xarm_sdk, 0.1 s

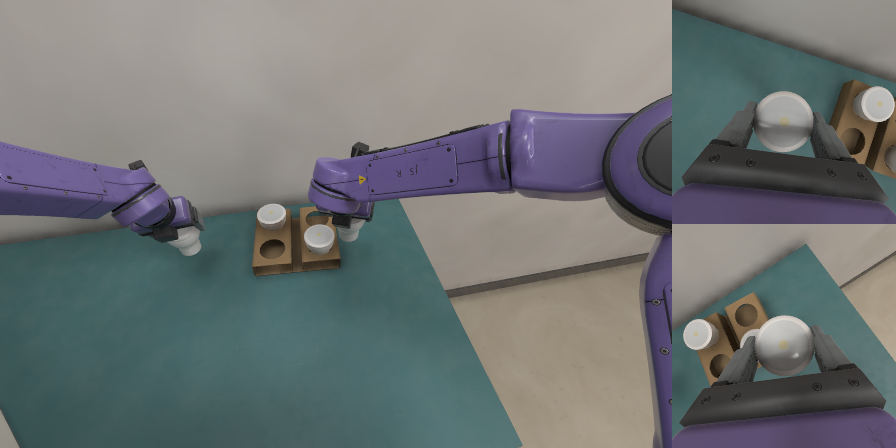R 586 -21 187, 55 -11 -82, -19 -98 1, 72. L 564 347 154, 47 17 -86, 32 -95 -1, 73. Base. Camera 130 1 641, 68 1 -73, 2 -100 0
right.set_servo_cartesian([585.9, -20.5, 186.5, 179.4, -34.5, -10.5])
right.set_gripper_position(655)
left.set_servo_cartesian([564.4, 347.1, 153.8, -179.6, -30.2, 18.6])
left.set_gripper_position(662)
base.move(0.0, 0.0, 0.0)

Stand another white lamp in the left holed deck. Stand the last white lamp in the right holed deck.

right.set_servo_cartesian([633.3, 11.8, 184.3, 180.1, -34.9, 1.1])
right.set_gripper_position(543)
left.set_servo_cartesian([576.3, 284.5, 152.7, -180.1, -30.1, 8.9])
left.set_gripper_position(540)
base.move(-0.2, 0.0, 0.0)
